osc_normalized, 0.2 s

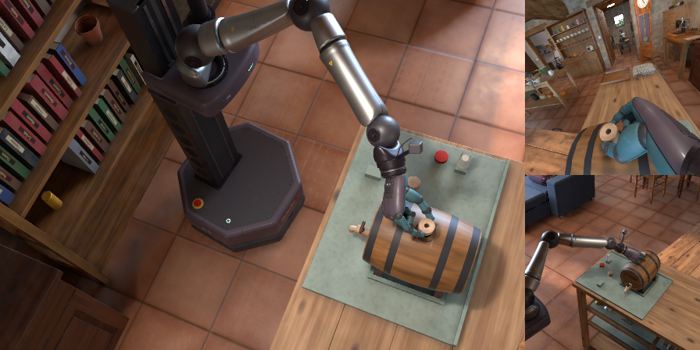R 814 -149 270, 80 -1 -60, -2 -100 -1, 18, tips 14 24 125, 15 68 125, 6 45 62, -10 43 56, -22 41 51. Base. Camera 892 -639 1547, -34 29 -90, 84 53 -14

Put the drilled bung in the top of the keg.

[-0.001, 0.003, -0.042, 0.000, 0.000, 0.000, 0.94, 0.000, 0.000, 0.000, 0.000, 0.000, 0.000, 0.000, 0.000, 0.000, 0.000, 0.000, 0.000, 0.000, 0.000, 0.000, 0.000, 0.000, 0.000]
